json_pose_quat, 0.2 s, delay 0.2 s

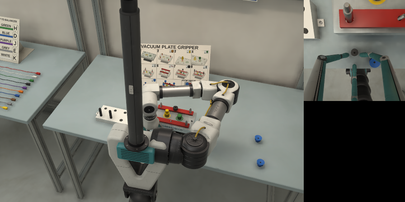R 310 18 25, 8 -1 -100, -58 -81 -4, 41, tips 0 -27 200, 23 13 200, -23 14 200. Base. Camera -662 -225 1246, 71 17 -68, 22 -98 -2
{"arm": {"position": [0.310, 0.018, 0.025], "rotation": [0.009, -0.951, 0.306, -0.040], "gripper": 0.041, "thumb": [0.000, -0.027, 0.200], "index": [0.023, 0.013, 0.200], "middle": [-0.023, 0.014, 0.200]}, "base": [0.000, 0.000, 0.000]}

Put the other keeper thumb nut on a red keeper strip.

{"arm": {"position": [0.333, 0.016, 0.045], "rotation": [0.002, -0.942, 0.336, -0.003]}}
